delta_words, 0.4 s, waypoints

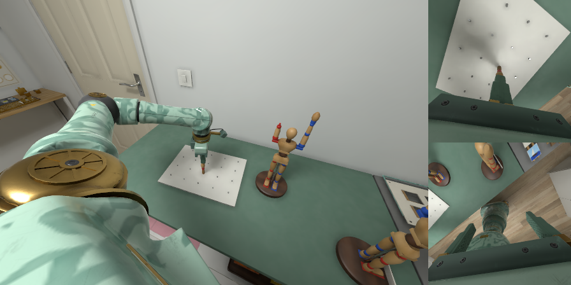R 336 184 0, -1 100 0, 67 0 -74, 110. L -48 487 458, -1 100 -1, -4 -1 -100, 0. Base. Head 48 40. Camera 587, 0 64 76, 100 0 0

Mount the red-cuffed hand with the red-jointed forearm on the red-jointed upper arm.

R right 0 L down 11 tipaway 0 open 1 B500500500
